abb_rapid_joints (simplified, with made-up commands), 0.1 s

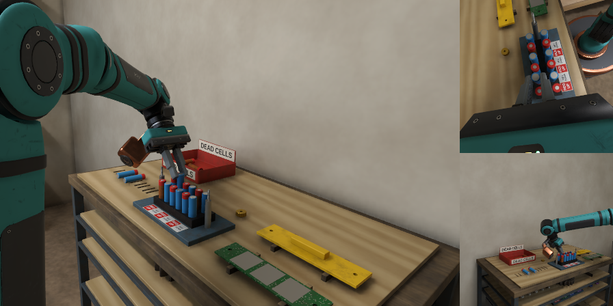R joints -6 2 102 -27 104 -46, 585 -45 107, -39 -49 -78, -78 62 1, 17. Base. Camera -169 -297 377, 95 16 -26, 18 -98 5
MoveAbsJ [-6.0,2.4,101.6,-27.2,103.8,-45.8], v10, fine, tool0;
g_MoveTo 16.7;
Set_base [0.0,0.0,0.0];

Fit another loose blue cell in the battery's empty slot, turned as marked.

MoveAbsJ [-6.0,2.5,102.3,-27.1,103.2,-45.5], v30, fine, tool0;
g_MoveTo 7.4;
Set_base [0.0,0.1,0.0];
